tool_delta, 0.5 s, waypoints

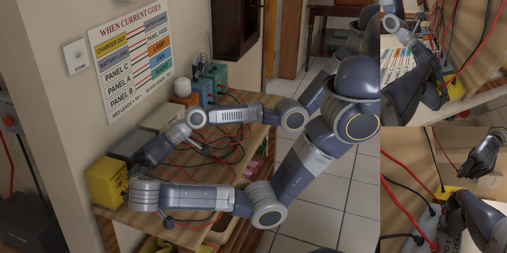R -203 691 895, -67 67 32, -43 0 -90, 8, tips 18 30 106, 18 64 107, 6 43 74, -10 40 66, -21 39 59. L -222 668 752, -69 63 36, -46 0 -89, 1, tips 18 -35 107, 18 -57 108, 6 -46 63, -10 -44 56, -22 -42 51. Base. Camera 757, -4 52 85, 100 7 0

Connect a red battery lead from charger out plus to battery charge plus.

R502498484503508503499t500500500i501499500m500500499r500500500l500500500 L500500500500500500499t500490495i502510494m500500500r500500500l500500500 B500500500
